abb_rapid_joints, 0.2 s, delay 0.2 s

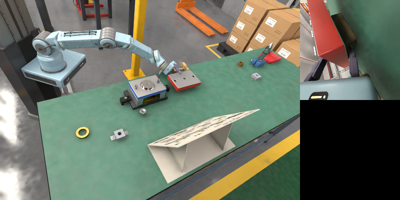R joints -8 70 23 53 81 -54 -144, 884 136 23, 87 -34 -36, -34 14 -93, 58. Torso joints 429. Camera 855 -786 765, -8 66 -74, 96 26 13
MoveAbsJ [-8.1,70.3,22.7,53.3,81.1,-53.5,-144.0], vmax, fine, tool0;
g_MoveTo 58.0;
Set_torso [428.6];

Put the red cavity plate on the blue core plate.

MoveAbsJ [-8.4,71.8,22.1,50.8,79.9,-53.0,-143.9], vmax, fine, tool0;
